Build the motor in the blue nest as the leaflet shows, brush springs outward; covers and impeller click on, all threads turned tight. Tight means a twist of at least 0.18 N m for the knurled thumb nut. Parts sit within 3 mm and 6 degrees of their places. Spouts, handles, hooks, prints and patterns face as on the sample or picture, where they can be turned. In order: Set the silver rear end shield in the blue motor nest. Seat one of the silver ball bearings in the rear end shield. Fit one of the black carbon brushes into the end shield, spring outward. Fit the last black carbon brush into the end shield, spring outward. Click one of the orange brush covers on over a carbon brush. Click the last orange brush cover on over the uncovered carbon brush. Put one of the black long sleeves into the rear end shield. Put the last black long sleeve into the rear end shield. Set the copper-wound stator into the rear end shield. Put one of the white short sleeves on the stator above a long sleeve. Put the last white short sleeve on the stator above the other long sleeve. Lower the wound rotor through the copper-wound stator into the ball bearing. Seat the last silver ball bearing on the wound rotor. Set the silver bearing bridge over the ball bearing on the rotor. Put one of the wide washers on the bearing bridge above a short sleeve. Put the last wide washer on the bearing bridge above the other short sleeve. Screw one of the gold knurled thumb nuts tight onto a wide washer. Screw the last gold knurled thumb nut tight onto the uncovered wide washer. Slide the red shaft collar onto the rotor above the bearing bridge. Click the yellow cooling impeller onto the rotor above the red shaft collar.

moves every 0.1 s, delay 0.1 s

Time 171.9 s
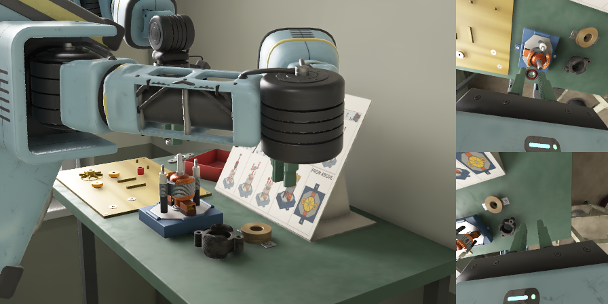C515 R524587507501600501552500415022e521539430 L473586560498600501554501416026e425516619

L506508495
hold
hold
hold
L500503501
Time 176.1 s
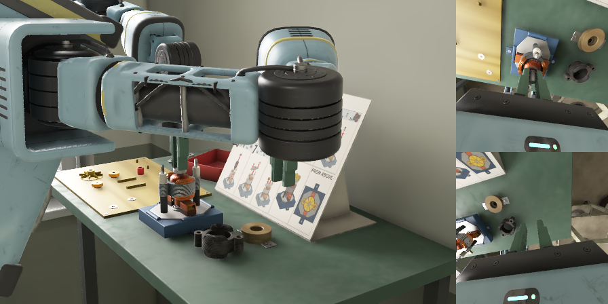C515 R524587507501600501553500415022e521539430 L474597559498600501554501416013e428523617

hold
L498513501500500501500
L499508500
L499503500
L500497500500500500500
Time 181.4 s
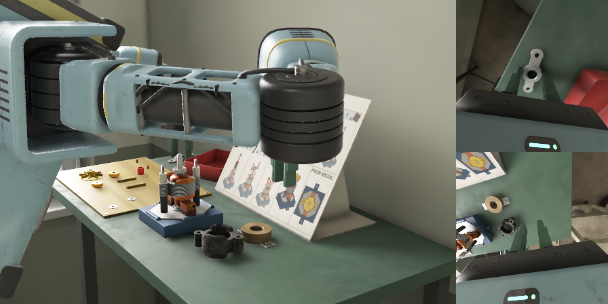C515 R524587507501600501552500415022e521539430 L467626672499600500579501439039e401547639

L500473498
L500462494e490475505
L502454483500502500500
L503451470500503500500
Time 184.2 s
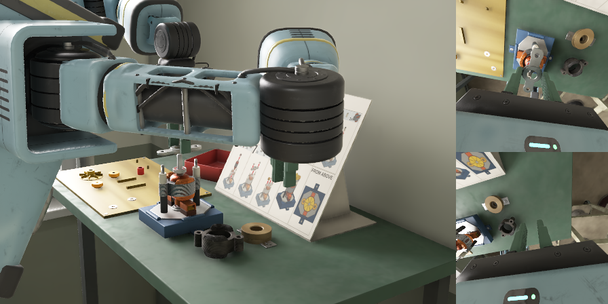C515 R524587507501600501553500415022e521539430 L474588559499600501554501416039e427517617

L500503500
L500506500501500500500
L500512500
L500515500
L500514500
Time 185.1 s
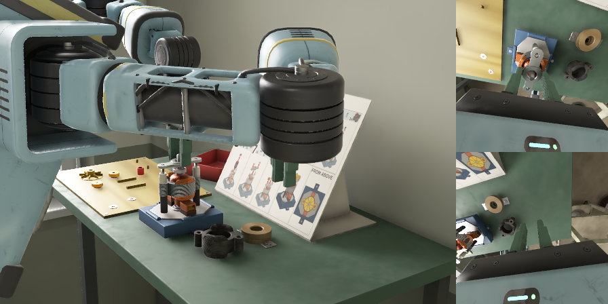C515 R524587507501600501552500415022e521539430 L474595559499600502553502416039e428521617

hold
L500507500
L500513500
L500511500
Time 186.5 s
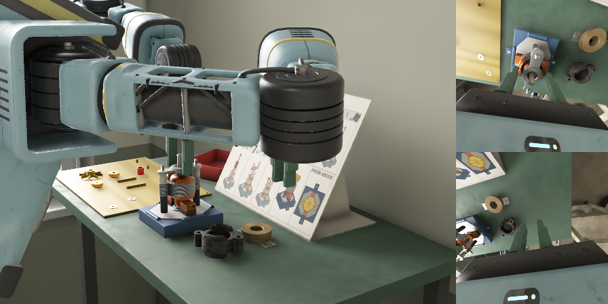C515 R524587507501600501553500415022e521539430 L474598559498600501554502416053e429523617

L498478501e495483500
L494468502e491479503
L485472506500501500500
L473488512500502500500
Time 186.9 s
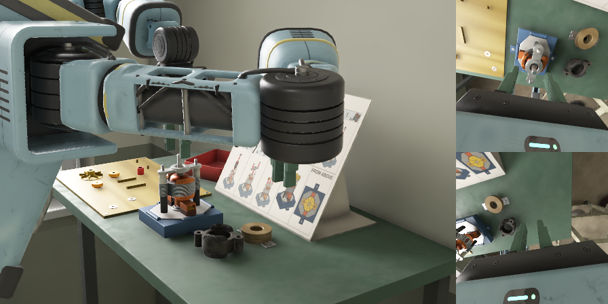C515 R524586507501600501553500415022e521539430 L472588560499600501553502415053e426518618

L462509517500502500500
L455525520500502500500
L452537521499503500477e470515528
L451545521499503500500e470519526
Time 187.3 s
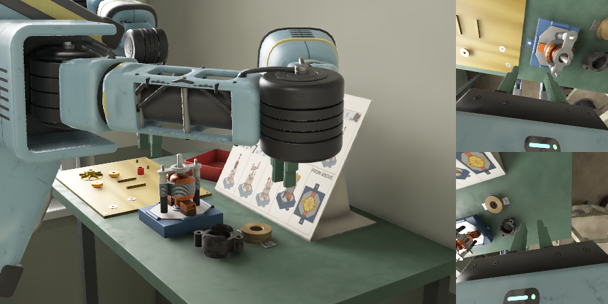C515 R524587507501600501553500415022e521539430 L453596568499600501550501413052e413520630

L455546519500503500500
L463543515
L475534510500501501500
L487524506
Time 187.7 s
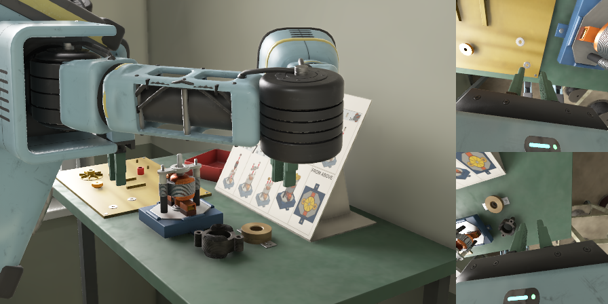C515 R524587507501600501552500415022e521539430 L437614575499600500547501412030e404530638

L496513503
L499505501
hold
hold
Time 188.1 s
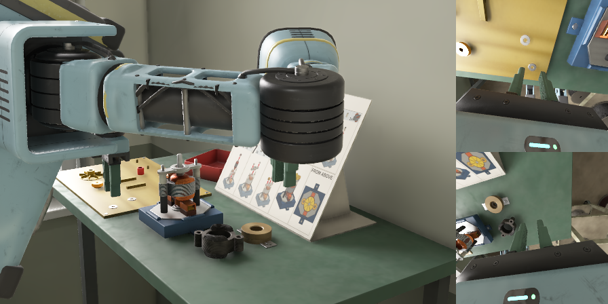C515 R524587507501600501552500415022e521539430 L436617576499600500547501412030e403532639

hold
L501503499
L501508499
L500514500
L500518500e503509500
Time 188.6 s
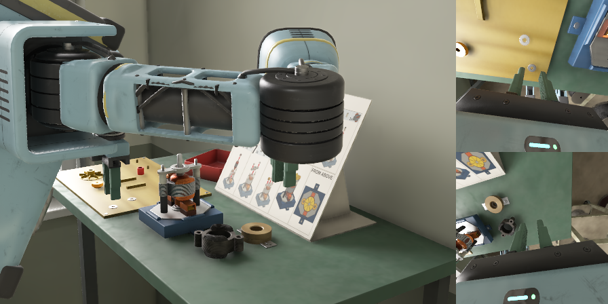C515 R524587507501600501552500415022e521539430 L436619575498600500547501412030e404533638

L500516500
L500510500
L500505500
L500502500
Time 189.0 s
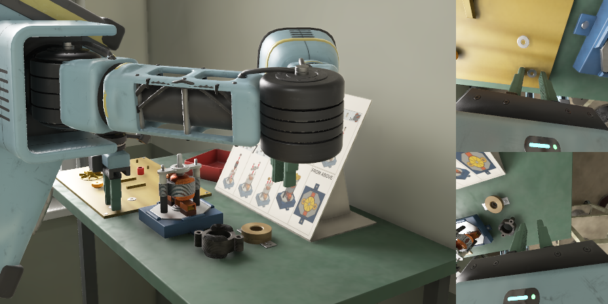C515 R524587507501600501553500415022e521539430 L436625575499600500547501412030e405537638

hold
L500501500500500500483
hold
hold
hold
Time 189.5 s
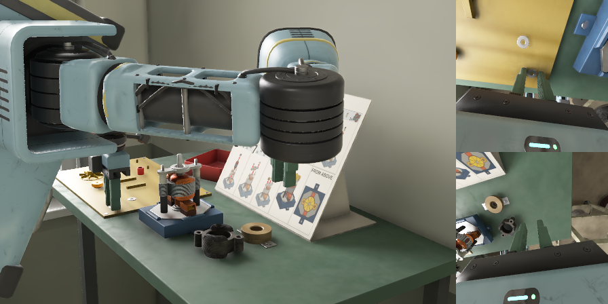C515 R524587507501600501553500415022e521539430 L436625575499600500547501412017e405537638

hold
L500501500500500500494
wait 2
L500495500
L500486500
L503472500
L509460498e499472498
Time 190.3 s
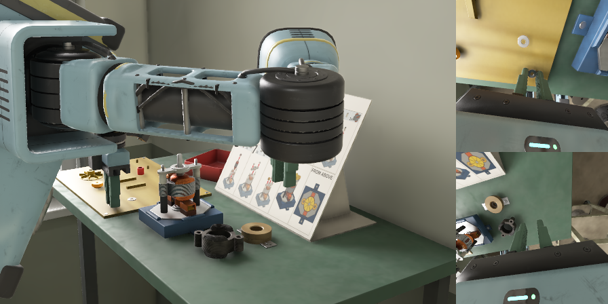C515 R524587507501600501553500415022e521539430 L436621575499600500547501412017e404534638

L521452494500499500500e507466492
L534449491
L546449489500498500500
L552452487500497500500
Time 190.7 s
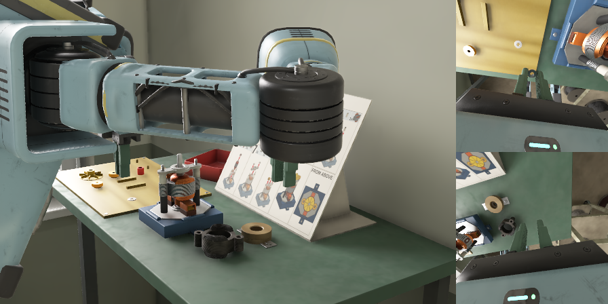C515 R524587507501600501552500415022e521539430 L444603573499600501548501412017e407523635

L554463486500497500500
L554475486500498500500e531492473
L551488488500498500500e530498473
L545499489500498499500e527503475
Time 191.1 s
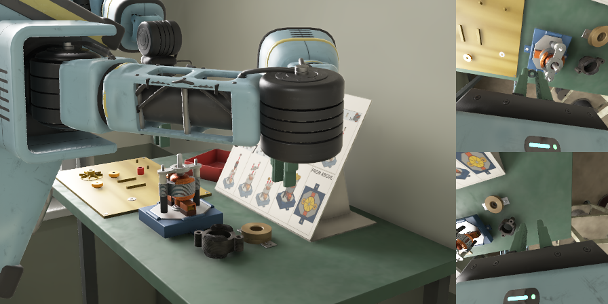C515 R524587507501600501552500415022e521539430 L470586567498600501552501414017e422516622

L531513493500498499500
L518521497
L508517500
L502507500
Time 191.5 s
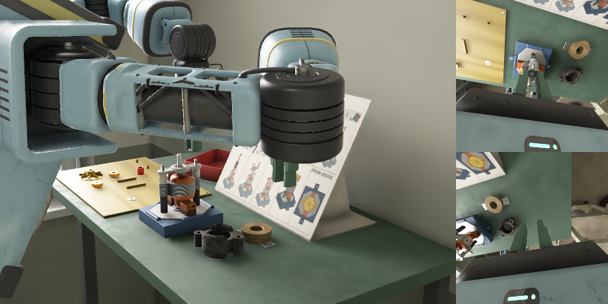C515 R524587507501600501553500415022e521539430 L482591564499600500553501415017e428521617

L500501500
hold
L500501500
L500505500
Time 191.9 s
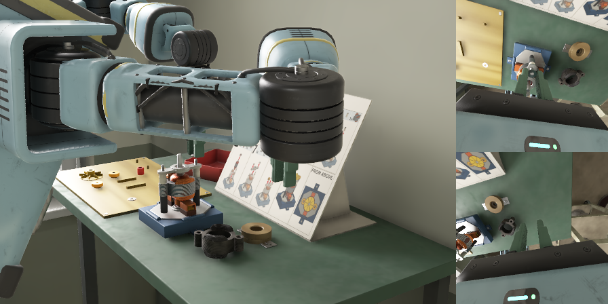C515 R524587507501600501553500415022e521539430 L482592564499600501553501415017e428521617

L500509500
L500512500
L500512500
L500508500
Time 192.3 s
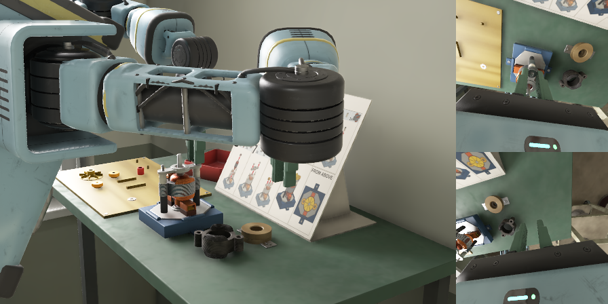C515 R524587507501600501552500415022e521539430 L482597564499600501553501415017e429523617

hold
hold
L499502500500500500510
L499502500500500500509
hold
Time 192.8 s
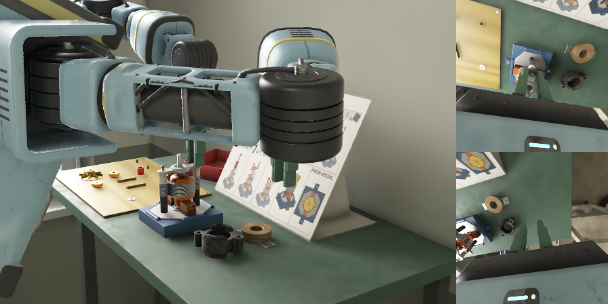C515 R524587507501600501552500415022e521539430 L482597564499600501553501416021e429524617

hold
hold
hold
L499492501
L496479503e494487503
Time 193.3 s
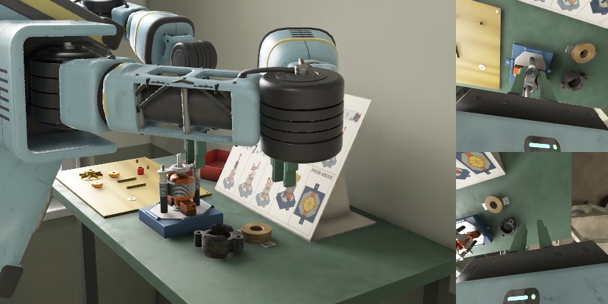C515 R524587507501600501552500415022e521539430 L482597564499600501553501415026e429524617

L488475508e486482510
L476483515500501500500e478487519
L464498523500502500500e470494527
L457512528500503500500e465502531
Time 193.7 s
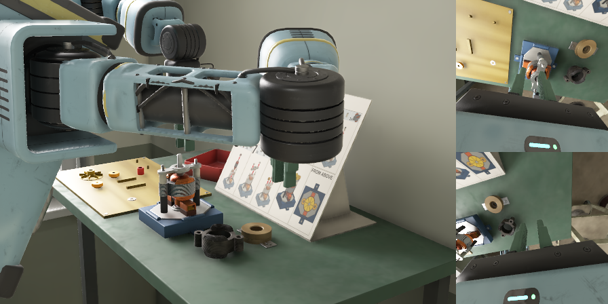C515 R524587507501600501553501415022e521539430 L472590570500600501552501415026e420518624

L453526530500503501504e462509532
L452539530500503501500
L455546528500503501500
L462546524
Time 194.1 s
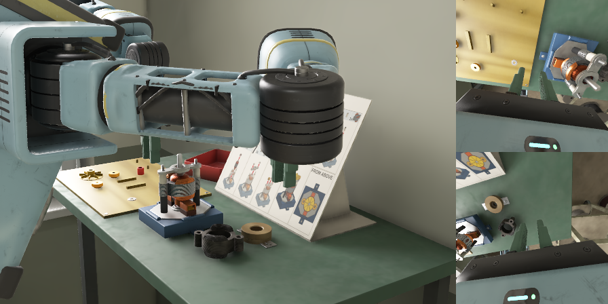C515 R524587507501600501552500415022e521539430 L452605583499600500548501412030e404525637

L473539517500502500500
L485526509e489512506
L494514504
hold
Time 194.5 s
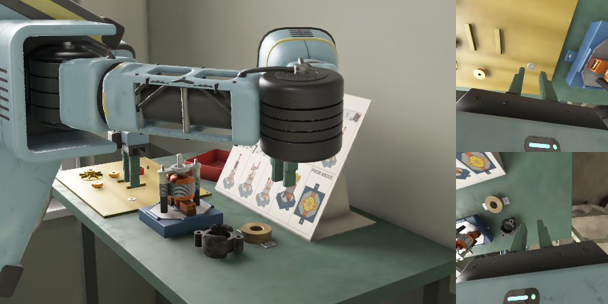C515 R524586507501600501552500415022e520539430 L445616587499600500547500412030e398531641

hold
hold
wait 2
L500504499
L500508499
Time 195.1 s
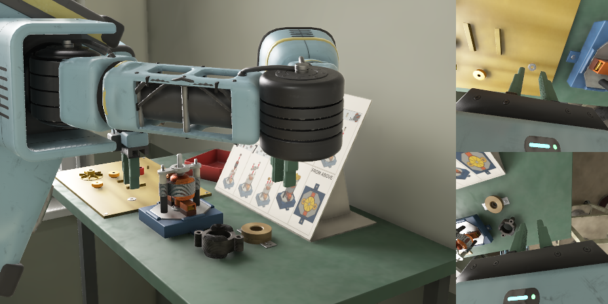C515 R524587507501600501553500415022e521539430 L444617588499600500547500412030e398532641

L500514500
L500518501
L500516500
L501511500
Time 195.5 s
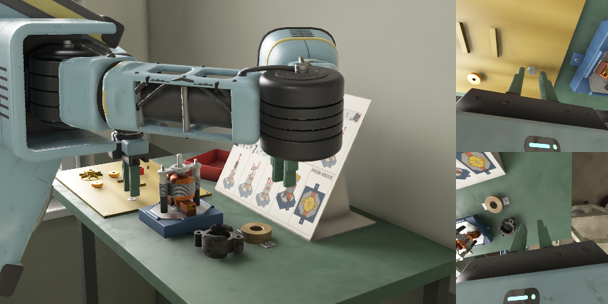C515 R524587507501600501553500415022e521539430 L444623588499600500547501412030e399536640

hold
L500502500
L500501500500500500483
hold
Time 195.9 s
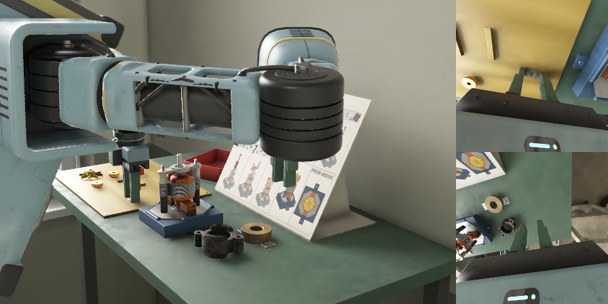C515 R524587507501600501553500415022e521539430 L444625587499600500547501412030e399537640

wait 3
L500502500500500500494
hold
hold
L500494500
L500485499
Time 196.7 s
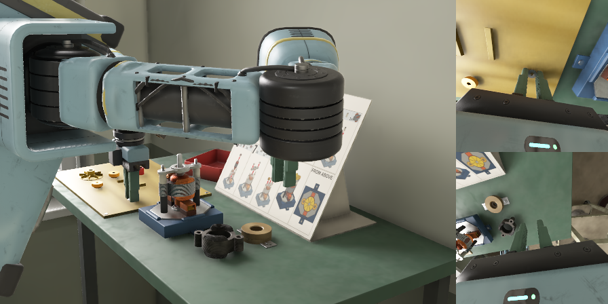C515 R524587507501600501553500415022e521539430 L444625587499600500547501412017e399537640

L503469495e500479499
L507457489500499500500e505473496
L515449476500498500500e518469488
L522447464500498501500e529470480
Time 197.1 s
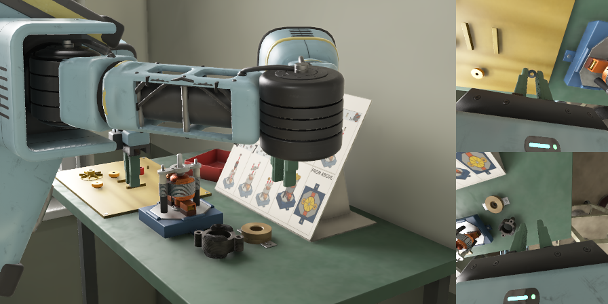C515 R524587507501600501552500415022e521539430 L446613585500600500547500412017e400529640

L529450455500497500500e539472471
L531460451500497500500e541477467
L530474453500497500500e540485465
L527487458500497500500e536494466
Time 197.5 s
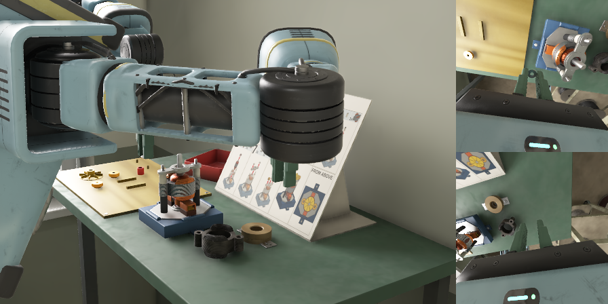C515 R524587507501600501552500415022e521539430 L459591565499600501551501414017e419516625

L519501470499498500500e526502475
L512509482
L506508493
hold
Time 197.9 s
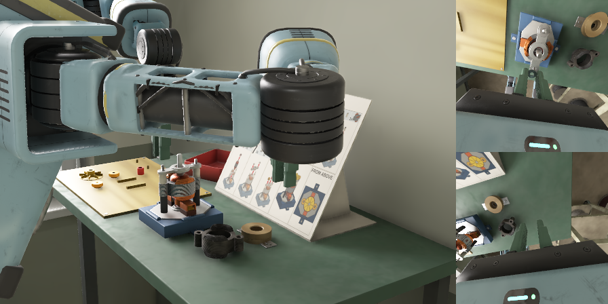C515 R524587507501600501553500415022e521539430 L466592554499600501553501415017e427518617

hold
L499501500
hold
L500505500
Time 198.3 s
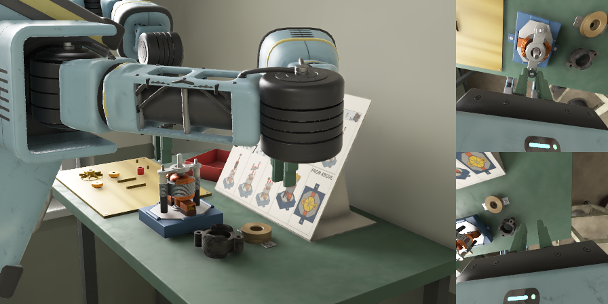C515 R524587507501600501553500415022e521539430 L466592554499600500553501415017e427518617

L500509501
L500512501
L500512500
L500508500
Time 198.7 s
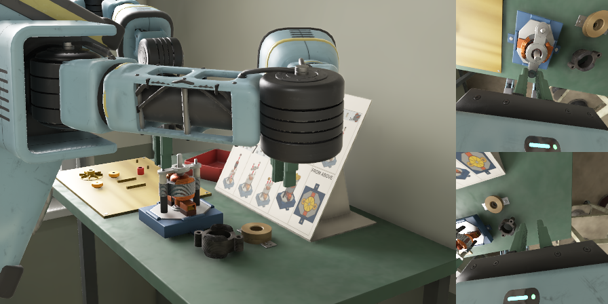C515 R524587507501600501553500415022e521539430 L466595554499600501553501415017e427520617

hold
L500502500
hold
L500502500500499500510
L500502500500499500509
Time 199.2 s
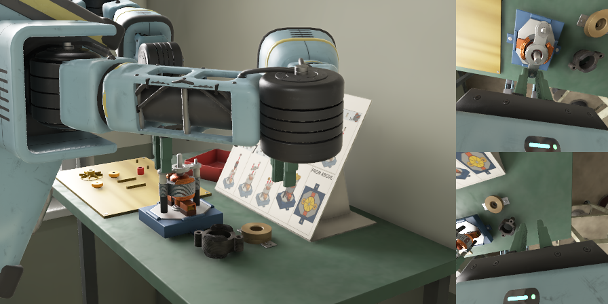C515 R524587507501600501552500415022e521539430 L466597554499600500553501415017e428521617

hold
hold
hold
hold
L500497501
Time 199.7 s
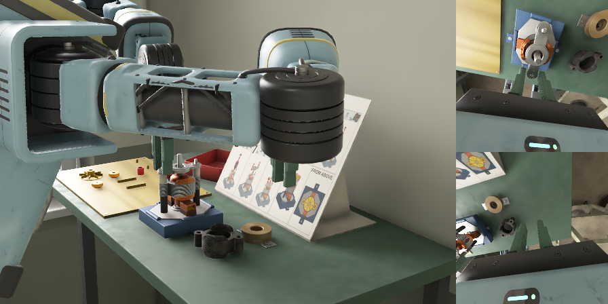C515 R524587507501600501552500415022e521539430 L466598554499600500554501416026e428521617

L498485504
L495474509
L489478520e480485515
L483489533500499500500
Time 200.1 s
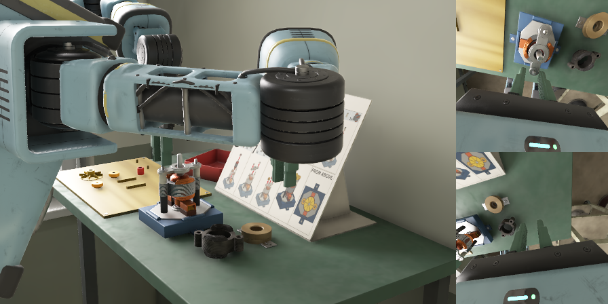C515 R524587507501600501553500415022e521539430 L465592556499600500554501416026e425518619

L478496543500498500500
L475499549500498500500
L473500551500498500500e450502532
L473500552501498500511e447500528
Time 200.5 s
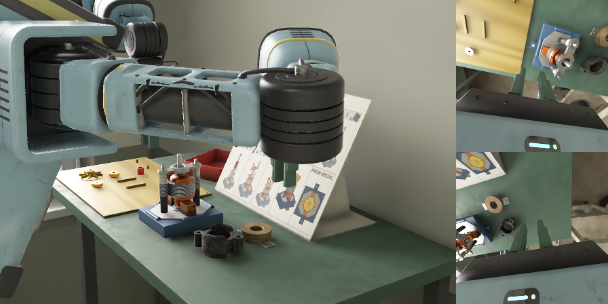C515 R524587507501600501553500415022e521539430 L456589572499600500556500417026e410516632

L473500552501498500500
L473501551500498501500
L473508551500498501500
L473518552e449516512
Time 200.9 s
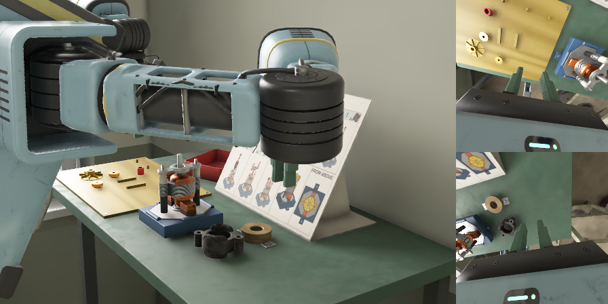C515 R524587507501600501553501415022e521539430 L445589594500600500558500419037e386519642

L473532552501498500500e451520509
L474542550501497500500e456523506
L477546544
L481543536500499501500
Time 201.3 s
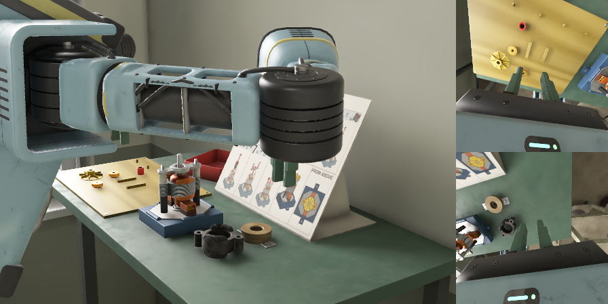C515 R524587507501600501553500415022e521539430 L433601616500600500561500420037e365527647

L488532523
L495520511
L499510504
hold
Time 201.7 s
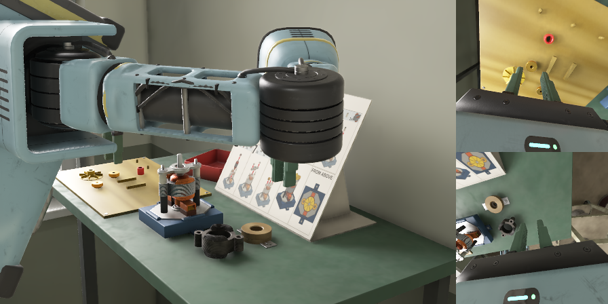C515 R524587507501600501552500415022e521539430 L428616627499600499561500421037e358535647

hold
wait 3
L500499499
hold
hold
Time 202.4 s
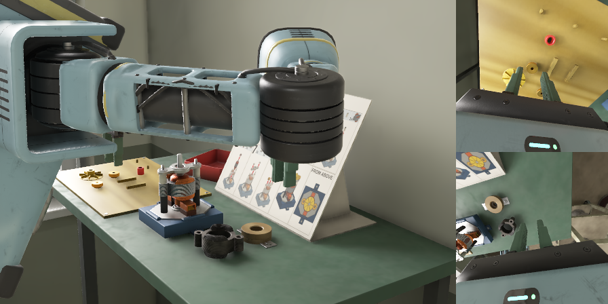C515 R524587507501600501553500415022e521539430 L428616627499600500561500421037e358535647

hold
L500504500
L500508499
L500513499
L500515500
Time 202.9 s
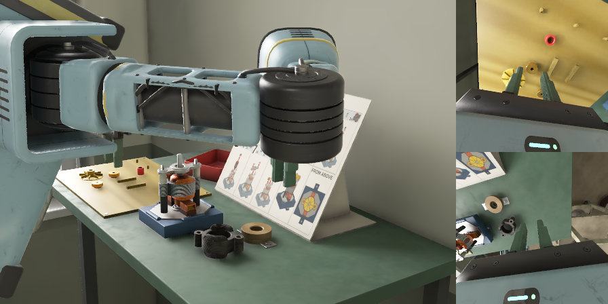C515 R524587507501600501553500415022e521539430 L428618627499600500561500421037e359536647

L500514500
L500510500
hold
hold
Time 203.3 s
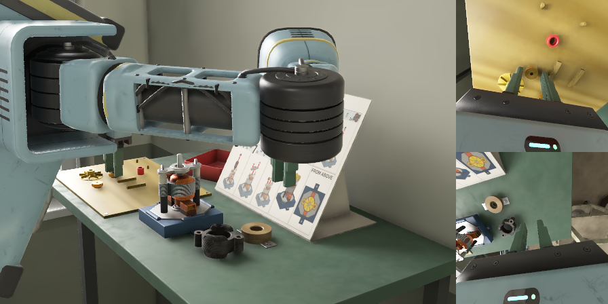C515 R524587507501600501553500415022e521539430 L428623627499600499561500421037e360538647

L500500500
L500500500500500500477
hold
hold
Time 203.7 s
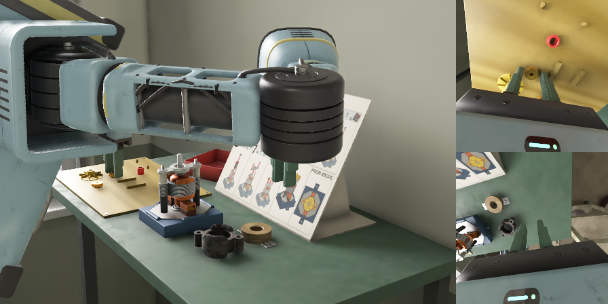C515 R524587507501600501553500415022e521539430 L428623627499600499561500421028e360538647

hold
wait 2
L500494500e499494500
L501486500
L503472497500498500500
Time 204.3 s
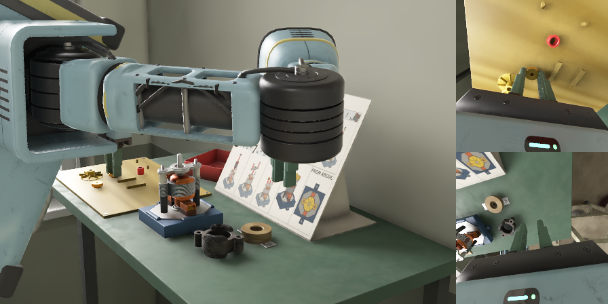C515 R524587507501600501552500415022e521539430 L428622627499600499561500421025e360537647

L506461492500495500500
L515453482500490500500e511480500
L524450472500485500500e524476499
L531452464500481500500e536472497
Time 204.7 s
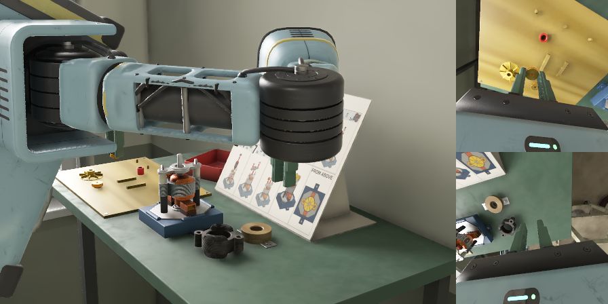C515 R524587507501600501553500415022e521539430 L431607623499600500567500426025e361531647

L535457459499478500500
L537469457499477500500
L537482457500477500500
L537492458500476499500e552485483
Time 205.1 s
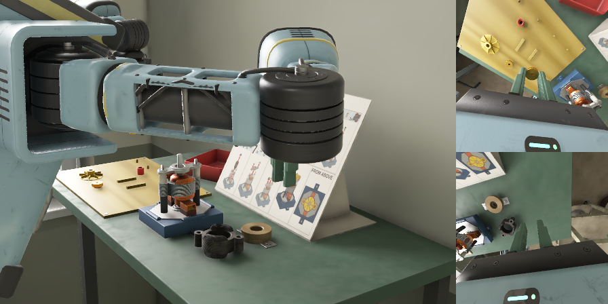C515 R524587507501600501552500415022e521539430 L447589604499600500589501454025e385519643

L537497458499476499500
L537499458499476499500
L537501457500477500500
L536501457500477500500e547494469
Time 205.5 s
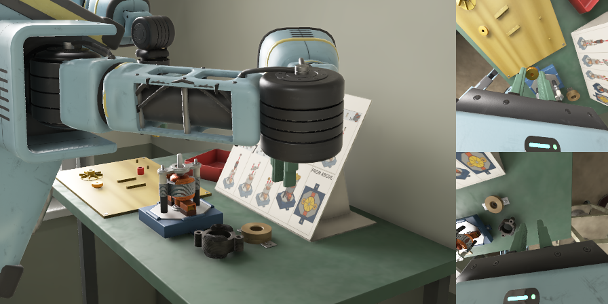C515 R524587507501600501552500415022e521539430 L463587586499600500599501487025e408516633

L535500458499477500500
L533499462500478499500
L529501466500481499500
L521506476500486499500
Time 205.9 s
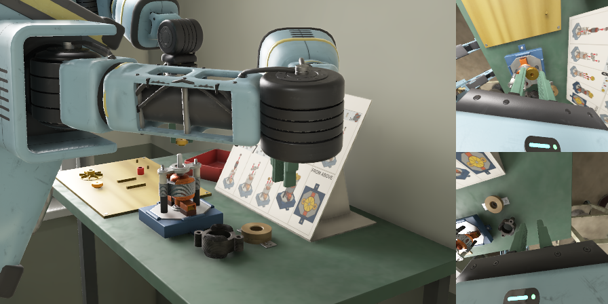C515 R524587507501600501552500415022e521539430 L478587569499600501598501520025e424515619

L512510486499492500500
L505508495
L502503499500499500500
hold
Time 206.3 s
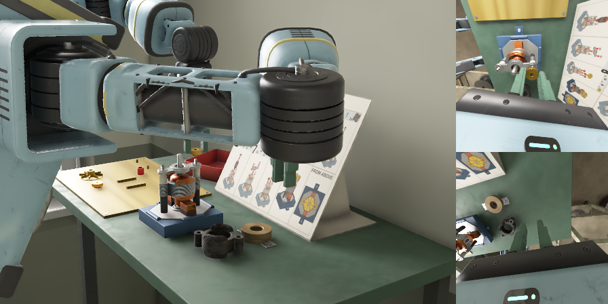C515 R524587507501600501553500415022e521539430 L482591564499600500595501530025e428517615

hold
L499501501
L499504501
L500507500e501501499
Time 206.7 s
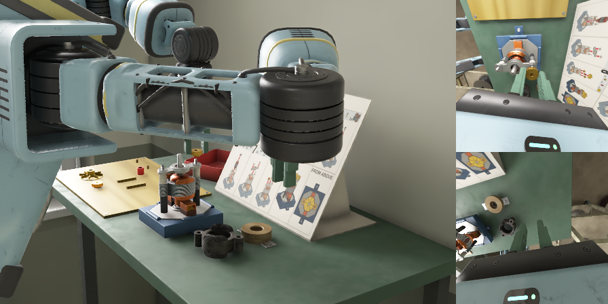C515 R524587507501600501553500415022e521539430 L482591564499600500595501530025e428517615

L500509500e501501499
L500507500
L500506500
hold
